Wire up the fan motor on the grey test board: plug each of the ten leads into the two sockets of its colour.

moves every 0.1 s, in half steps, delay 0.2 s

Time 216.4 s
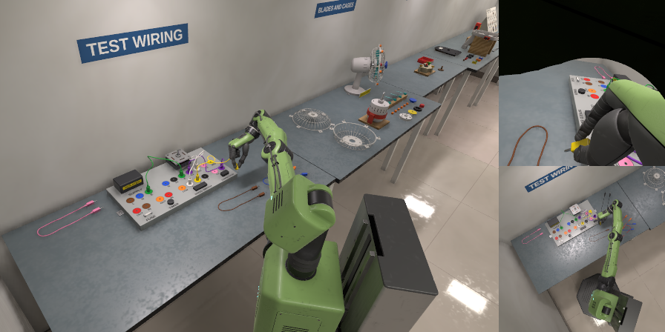C538 R504712526499588452407481467000t510537624i516557626m507545562r490544555e536670490

R567574469474510471500
R555570468482502483500
R538562472491496494500
R521548481t506517494i503483493
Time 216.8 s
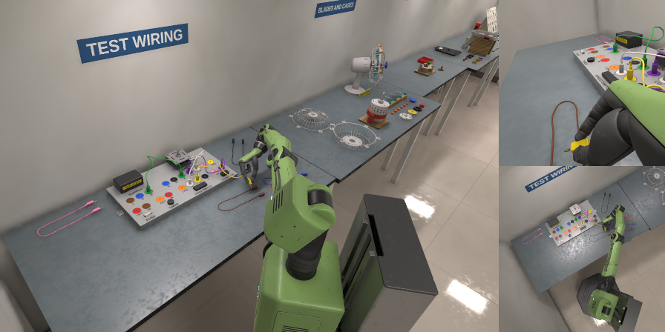C538 R518727519514574434402500480000t510536624i516557626m507545562r490544555e542676490

R511534490502500500500t506515495i503485494
R503520497t506514496i503486495
hold
Rt505516495i502482493
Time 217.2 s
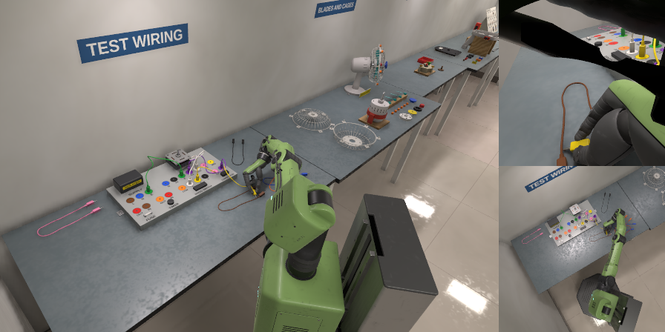C538 R523736516516572433402501478000t511537624i517557626m507545562r490544555e546679490

Rt505519493i502479491
R500500500t505521492i503476490
hold
hold
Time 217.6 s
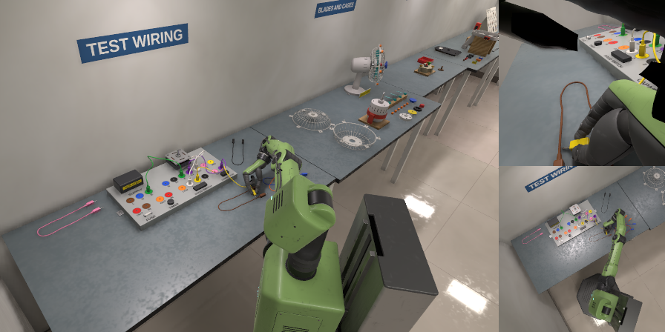C538 R522736516516573433402501478000t512537624i517558626m507545562r490544555e546680490

hold
R500500500500500500500
hold
hold
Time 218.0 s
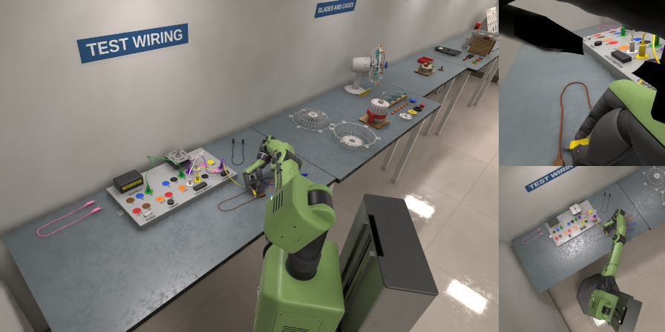C538 R522736516516573433402501478000t512537624i516557626m507545562r490544555e546680490

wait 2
Rt505518494i504480492m500500502r500499501
Rt504506497i502493496r500497505
Rt503493500i499506499m499499506r500498506
Rt503489500i497510499m499497509r500497507
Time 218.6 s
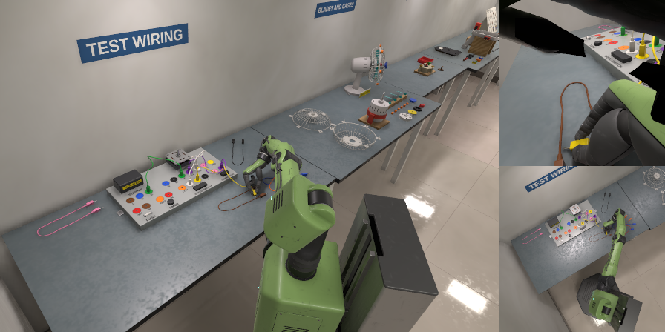C538 R522736516516572433402501478000t512537624i516558626m507545562r490544556e546680490

Rt503488501i498510500m499499509r500499507
Rt501493501i498507500m500499504
Rt500498500i499502500m500500502
Rm500500501
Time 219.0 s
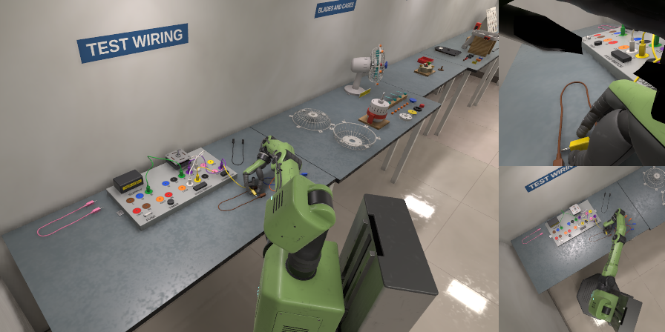C538 R523736516516572433402501478011t515528624i516566625m506543572r490540564e546680490

Rt500501500i500499500
Rm500501501
hold
hold
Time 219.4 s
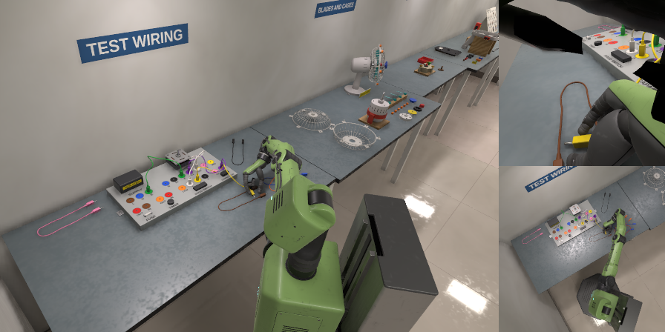C538 R523736516516573433402501478015t515526624i515568625m506543574r490540566e546680490

R500484502498500500500
R495468503496500499500
R483456510497506495500
R469448519500512494500
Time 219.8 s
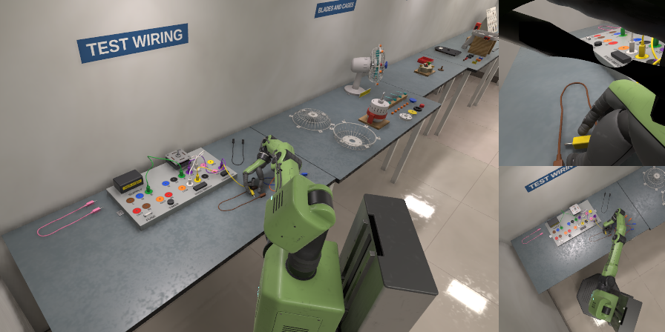C538 R522735516516572433402501478015t515526624i515568625m506544574r490540566e545679490

R462446521503512497500
R462450519506508501500
R469458515508502508500
R477468511508498510500
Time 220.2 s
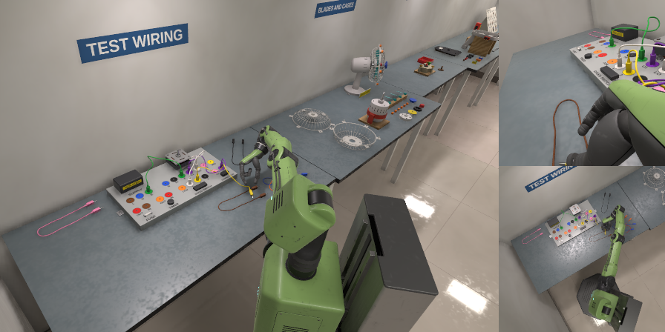C538 R516724520513572431401504485015t515526624i515568625m506544574r490540566e542677490

R488482505
R496494501
hold
R500500500
